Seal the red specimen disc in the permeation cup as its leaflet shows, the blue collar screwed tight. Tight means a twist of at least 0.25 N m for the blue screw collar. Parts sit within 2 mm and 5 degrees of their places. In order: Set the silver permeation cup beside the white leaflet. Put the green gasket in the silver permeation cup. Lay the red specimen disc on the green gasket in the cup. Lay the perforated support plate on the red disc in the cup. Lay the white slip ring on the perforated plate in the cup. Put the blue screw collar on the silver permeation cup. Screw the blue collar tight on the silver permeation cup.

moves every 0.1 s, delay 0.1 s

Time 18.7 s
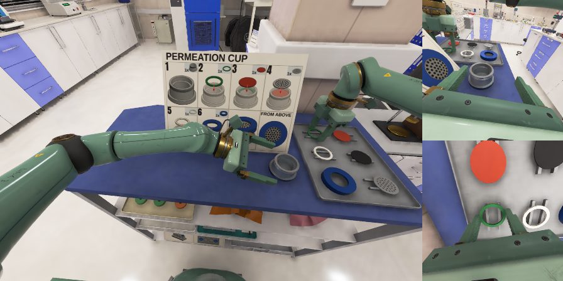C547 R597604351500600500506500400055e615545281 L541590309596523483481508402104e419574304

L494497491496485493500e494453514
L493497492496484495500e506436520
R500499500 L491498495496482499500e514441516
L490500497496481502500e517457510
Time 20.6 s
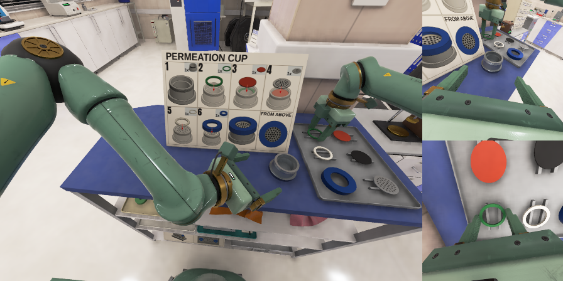C547 R597603351500600500506500400055e615545281 L531589302581538545549500413104e436530311

hold
hold
R500496499
R499492498
R498486493
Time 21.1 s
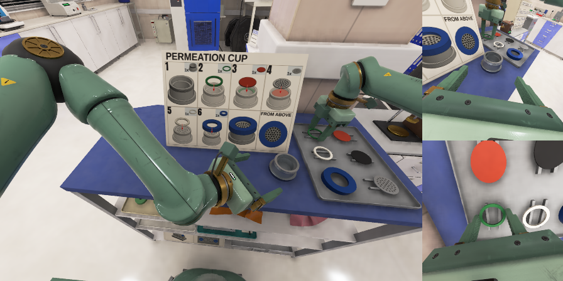C547 R597603351500600500506500400055e615545281 L531589302581538545549500413104e436530311

R496482486500500499500
R493481474500500497500
R488483464500500496500
R480486458500500495500
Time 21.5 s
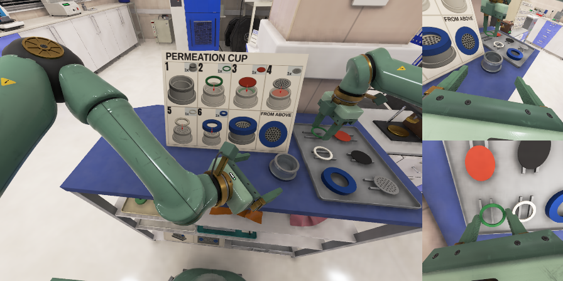C547 R595597345502600501506501400055e618542277 L531589302581538545549500413104e436530311

R471488458500500495500
R462489463499500495500 L500500500
R456489468499500495500
R452490471499500494500
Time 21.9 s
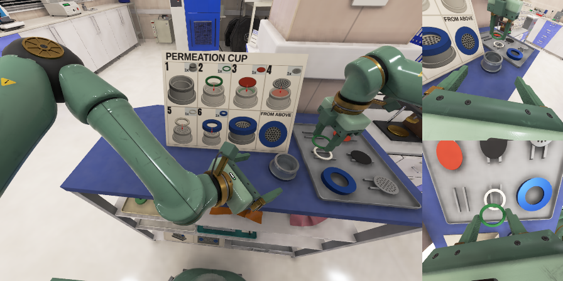C547 R584591329509600502506501400055e623539271 L531589302581538545549500413104e436530311

R452490473499500494500
R458493477499500496500
R467496481500500497500
R479500488500500498500
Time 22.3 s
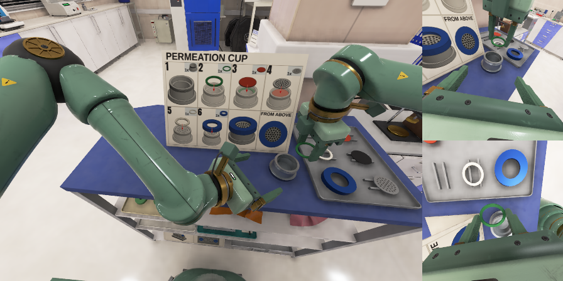C547 R567588319517599501506500400055e617536278 L531589302581538545549500413104e436530311

R489501493
R495501497
hold
hold
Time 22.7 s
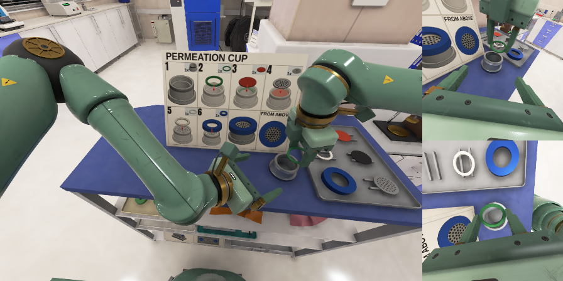C547 R559588315519598501506500400055e613535282 L531589302581538545549500413104e436530311

R500500500
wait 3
R499501499
R498504499
R495508499500500499500
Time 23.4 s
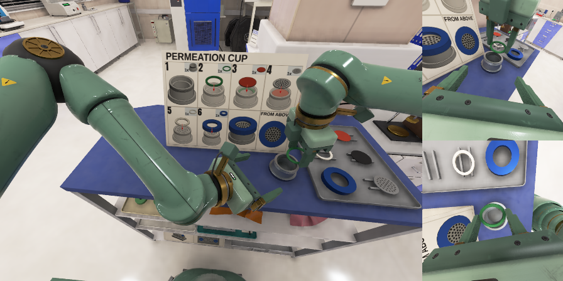C547 R559589315519598501506500400055e613536282 L531589302581538545549500413104e436530311

R493511499
R492511499500500499500
R492510499
R493507499
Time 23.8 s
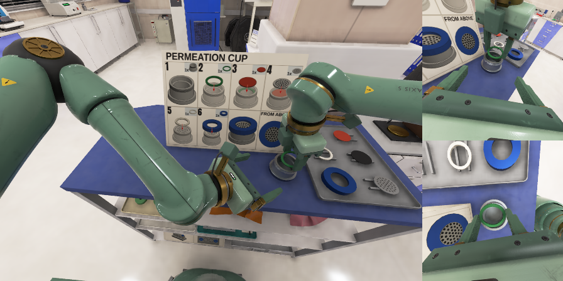C547 R556593314521598501506500400055e611538284 L531589302581538545549500413104e436530311

R495504499
R496501499
hold
R499500500500499499500
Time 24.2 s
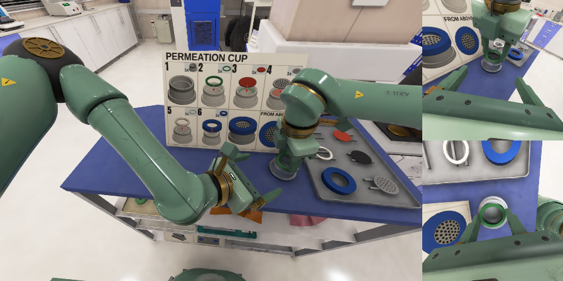C547 R554595314521598501506500400055e609539286 L531589302581538545549500413104e436530311

hold
R499500500500500500500
hold
hold
R500500500
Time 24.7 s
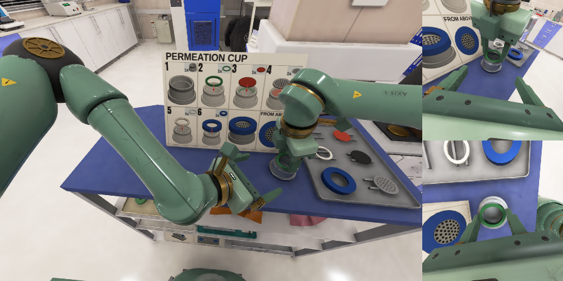C547 R554595314521598501507500400055e609539286 L531589302581538545549500413104e436530311

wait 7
R500500500500500500514
R500500500500500500512
R499500499
hold
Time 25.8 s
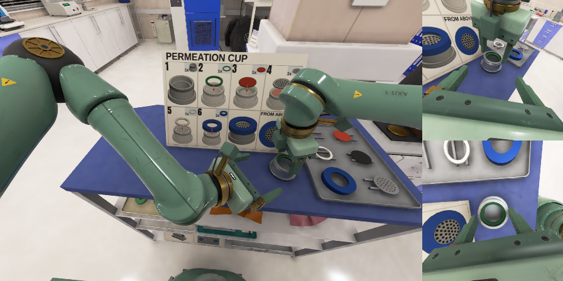C547 R554595315521598501507500400067e609539286 L531589302581538545549500413104e436530311

hold
R500499500
hold
hold
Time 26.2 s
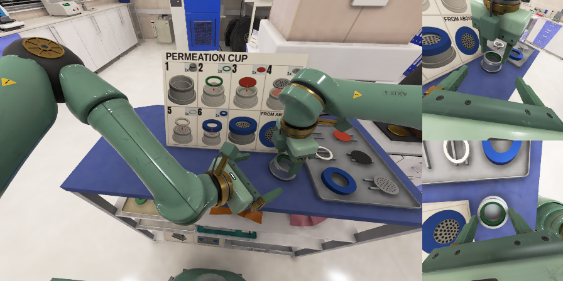C547 R554595314521598501507500400067e609539286 L531589302581538545549500413104e436530311

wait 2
R500496499
R501492500
R507489503
R515487507500500501500
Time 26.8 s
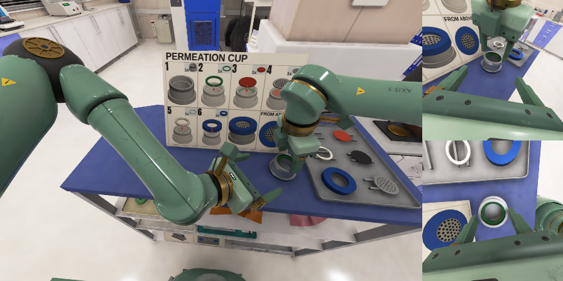C547 R554593315521598501507500400067e609538286 L531589302581538545549500413104e436530311

R526487513500500503500
R535488518500500503500
R542491521500500504500
R545493524500500504500
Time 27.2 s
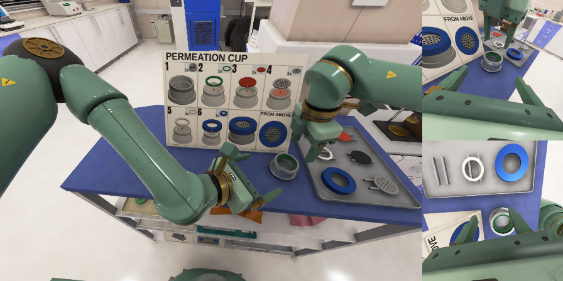C547 R566588321517598501507500400067e615535280 L531589302581538545549500413104e436530311

R547495525500500504500
R548497525500500504500
R548500524500500504500
R548502524500500504500
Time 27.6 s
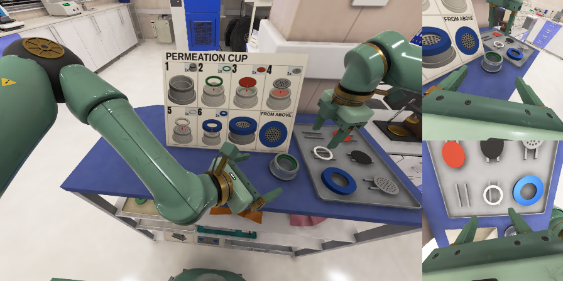C547 R586586331510599500507499400067e621535272 L531589302581538545549500413104e436530311

R547505525501500504500
R547508525501500503500
R545509524500500503500
R542510522500500503500
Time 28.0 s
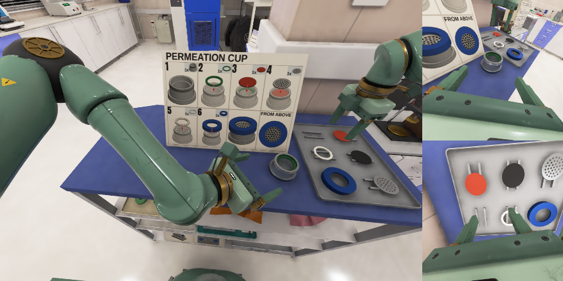C547 R606589341504600500507500400067e622536271 L531589302581538545549500413104e436530311

R535510518501500503500
R526510513
R515509508
R505506504500500500500
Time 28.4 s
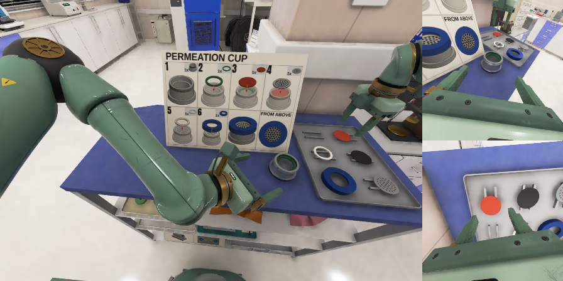C547 R620593348500600500507500400067e619538275 L531589302581538545549500413104e436530311

R501503502
hold
hold
hold
hold
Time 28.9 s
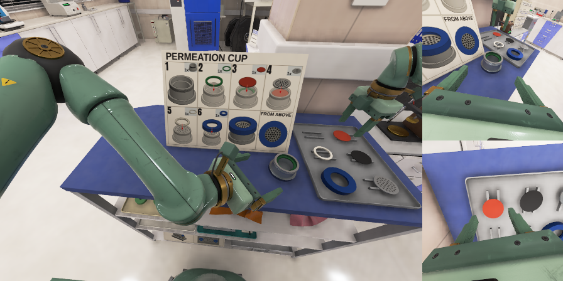C547 R621594349500600500507500400067e618539277 L531589302581538545549500413104e436530311

R499502499
R499505499
R500510499
R500514499
R499516499500501500500
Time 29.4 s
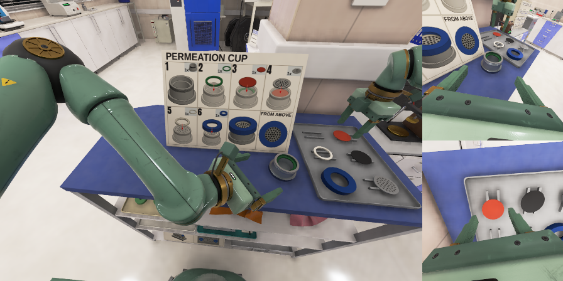C547 R621597349500600500507500400067e619540277 L531589302581538545549500413104e436530311

R499515499
R499511499
R500507499
R500503499
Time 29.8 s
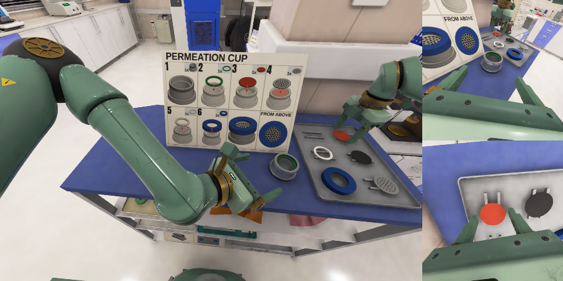C547 R621602349500600500506500400067e619543277 L531589302581538545549500413104e436530311

hold
hold
R500499500500500500482
hold
